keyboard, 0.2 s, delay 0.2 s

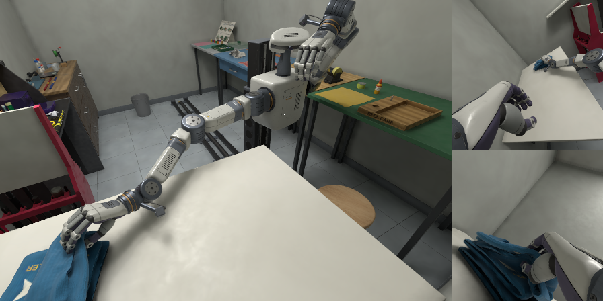R -390 488 294, -53 46 -71, -28 -89 -37, 9, tips 17 40 121, 21 65 125, 4 65 125, -13 62 122, -28 62 109. L 234 219 696, -17 97 -19, 68 25 69, 22, tips 15 -28 124, 21 -66 125, 4 -65 125, -13 -67 121, -28 -68 109. Base. Camera 1362, -3 58 81, 100 5 0

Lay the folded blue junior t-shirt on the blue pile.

R> d1 f1 s1 x9 thumb 0 1 -1
